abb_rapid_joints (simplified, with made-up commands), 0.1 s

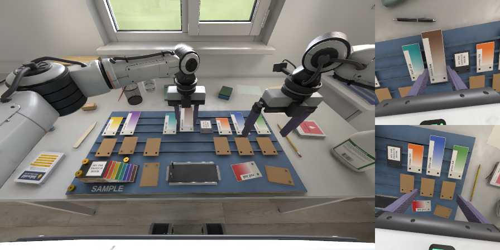R joints 100 59 -92 112 -83 94 -128, 420 -272 106, 0 0 -100, 1 -100 0, 128. L joints 91 8 -92 70 91 -89 63, 515 4 54, 0 0 -100, 0 -100 0, 57. Torso joints 240. Base. Head 0 49. Camera 148 0 457, 66 0 -75, 0 -100 0
T_ROB_R: MoveAbsJ [99.7,59.4,-92.4,112.0,-83.3,93.8,-128.2], v10, fine, tool0;
T_ROB_R: g_MoveTo 128.0;
T_ROB_L: MoveAbsJ [90.9,7.6,-91.7,70.3,91.4,-88.6,62.6], v10, fine, tool0;
T_ROB_L: g_MoveTo 57.3;
Set_torso [240.2];
Set_base [0.0,0.0,0.0];
Set_head [0.1,48.7];

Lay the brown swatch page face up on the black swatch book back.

T_ROB_R: MoveAbsJ [96.8,63.3,-93.7,111.2,-86.4,91.3,-133.0], v300, fine, tool0;
T_ROB_R: g_MoveTo 88.0;
T_ROB_L: MoveAbsJ [93.6,9.3,-90.0,75.3,93.3,-91.2,58.9], v300, fine, tool0;
T_ROB_L: g_MoveTo 53.8;
